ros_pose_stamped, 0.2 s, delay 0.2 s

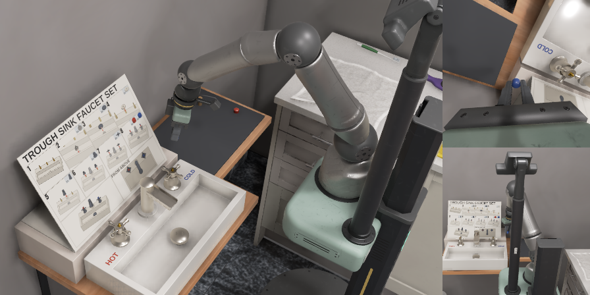R 522 149 169, 16 9 -98, -50 87 0, 18. Camera -207 1254 1382, 33 -64 -69, -85 -52 7
pose: {position: {x: 0.5217, y: 0.1491, z: 0.1692}, orientation: {x: -0.255, y: 0.963, z: 0.024, w: 0.087}}
gripper: {position: 0.0179}

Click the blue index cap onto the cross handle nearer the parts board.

pose: {position: {x: 0.4757, y: 0.2266, z: 0.2049}, orientation: {x: -0.255, y: 0.963, z: 0.025, w: 0.086}}
gripper: {position: 0.0000}
